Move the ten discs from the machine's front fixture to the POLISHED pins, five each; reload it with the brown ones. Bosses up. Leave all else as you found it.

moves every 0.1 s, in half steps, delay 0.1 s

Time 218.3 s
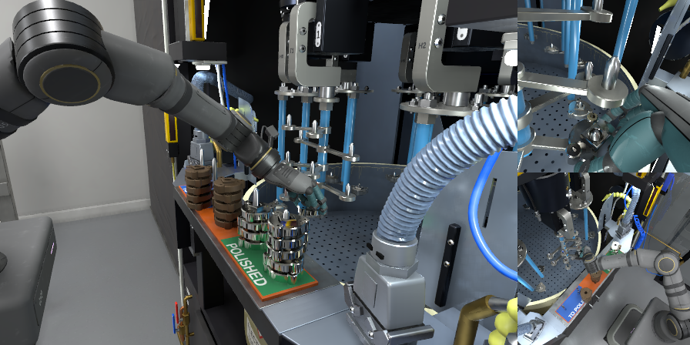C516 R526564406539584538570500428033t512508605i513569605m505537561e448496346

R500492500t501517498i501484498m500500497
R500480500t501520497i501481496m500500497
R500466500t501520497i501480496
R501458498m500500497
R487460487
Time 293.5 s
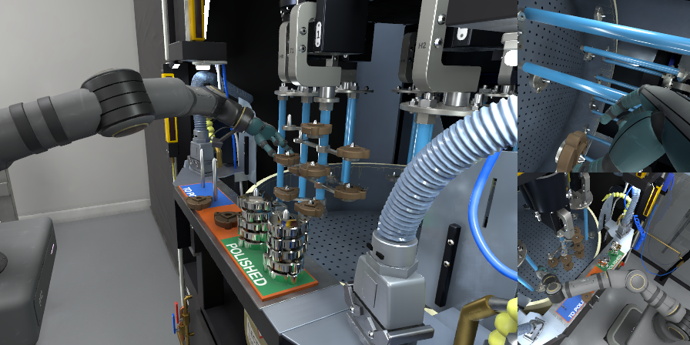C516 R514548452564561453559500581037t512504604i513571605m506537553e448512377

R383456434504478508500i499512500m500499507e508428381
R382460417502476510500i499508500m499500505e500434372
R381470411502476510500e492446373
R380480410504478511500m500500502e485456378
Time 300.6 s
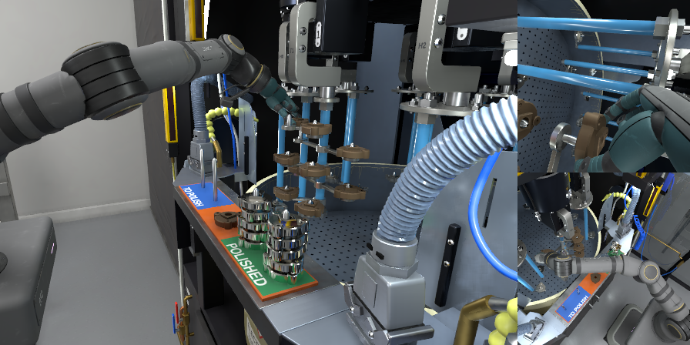C516 R523527446564571470542500591031t513509605i514569606m505537553e449504366

R511528493
R503536497e509518492
R501536498
R500524500
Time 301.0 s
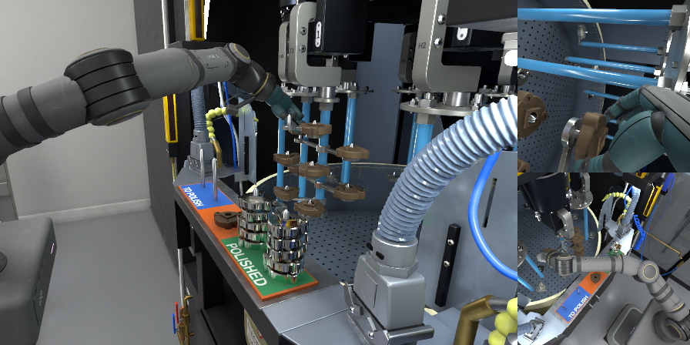C516 R525531445564570470542500591031t513509605i514568606m505537553e450506365

hold
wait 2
Rt501516498i500486498
R497496500t500505500i500495500
R488480505t500499500i500501500
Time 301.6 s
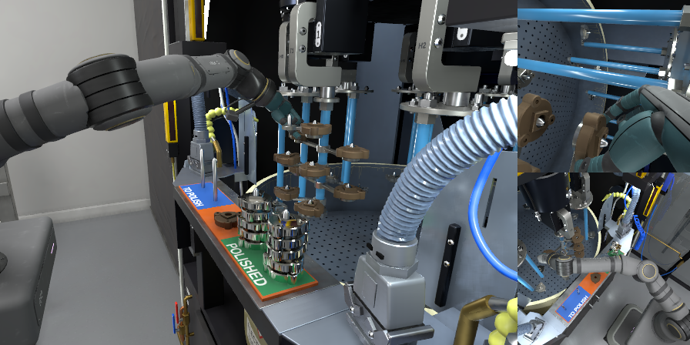C516 R525534445564570470542500591031t513509605i514569606m505537553e451507365

R470466511t500499500
R435464516t500498500i500502500
R404476511t500498500i500502500e491466477
R400496473500498500500t500492500i500508500m500499504e496466436
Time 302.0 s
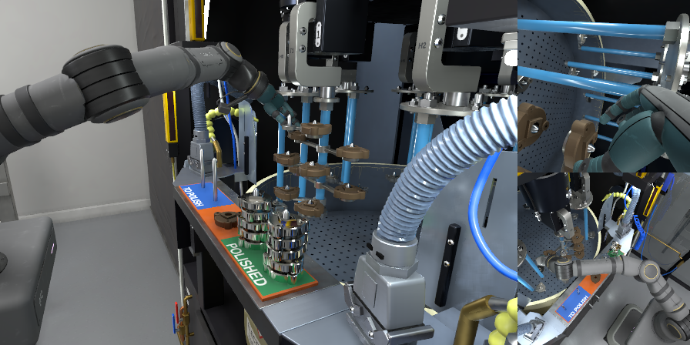C516 R519530447564570470542500591034t513507605i514571606m505537553e450505365

R408514429t500488500i500513500m500500505e497466398
R422524390499498502500t500488499i500513499m500500505e491470370
R427528376500498503500i500507499m500500505e482474362
R428530372500496503500i499502499m500500504e472482362
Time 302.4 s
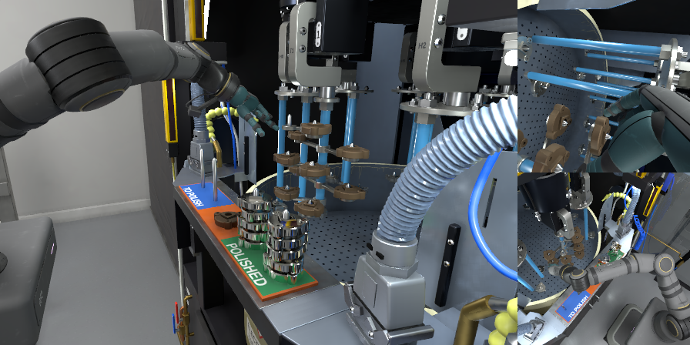C516 R504531436565570471541499591053t513495605i514584605m505537558e449499351

R430530371m500500503e461488363
R430530371499496502500m500500502e453498366
R432534373e445508373
R441550390499498502500
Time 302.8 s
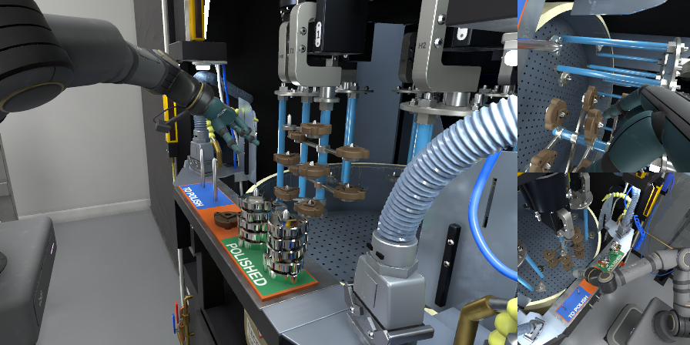C516 R494536418566570473538499592054t513493604i513582606m505537562e444497328

R454572415
R471594447
R486606473
R495600491e521536500
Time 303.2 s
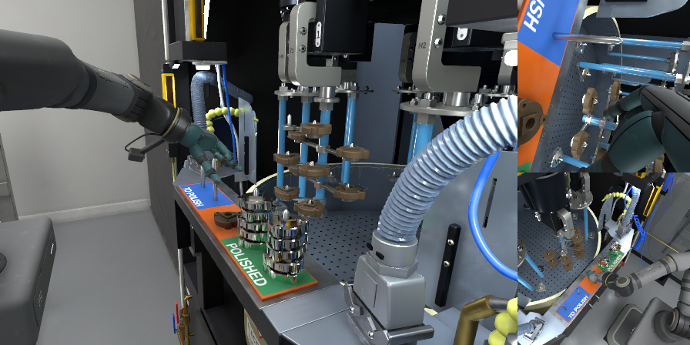C516 R486546403566570474537499593054t513493604i513582606m505537562e437500313

R498584499
R498556499
hold
R500510500
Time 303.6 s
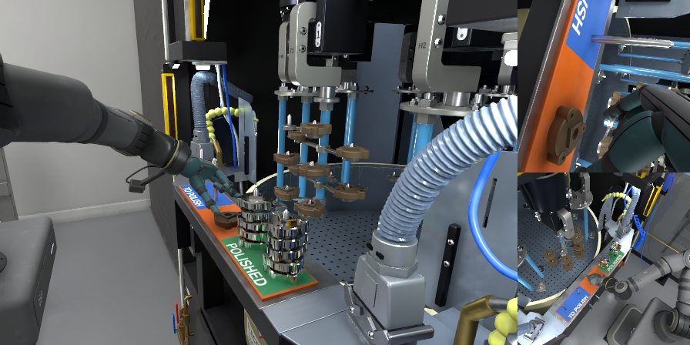C516 R485561402566571473538500593054t513493604i513582606m505537562e441505313

hold
hold
hold
R503516500t500508501i500498500
R502532501t500514501i500492500
